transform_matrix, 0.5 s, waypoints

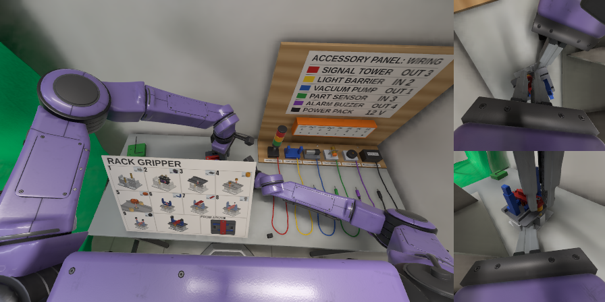R 454 15 871, 47 77 -42, 85 -52 0, 0. L 487 20 925, 0 0 -100, -91 42 0, 13. Base. Head 1 58. Camera 119 2 1538, 54 1 -84, 3 -100 0
right matrix: 0.218 0.853 0.473 0.454 0.360 -0.521 0.774 0.015 0.907 0.002 -0.421 0.871; gripper: 0.000
left matrix: -0.416 -0.910 -0.004 0.487 -0.910 0.416 -0.004 0.020 0.005 0.002 -1.000 0.925; gripper: 0.013
base: 0.000 0.000 0.000
head: 0.026 1.004

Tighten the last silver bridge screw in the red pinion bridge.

right matrix: 0.224 0.853 0.471 0.453 0.368 -0.522 0.770 0.015 0.902 0.001 -0.431 0.867
left matrix: 0.754 -0.657 -0.009 0.498 -0.657 -0.754 -0.001 0.023 -0.007 0.007 -1.000 0.924; gripper: 0.012
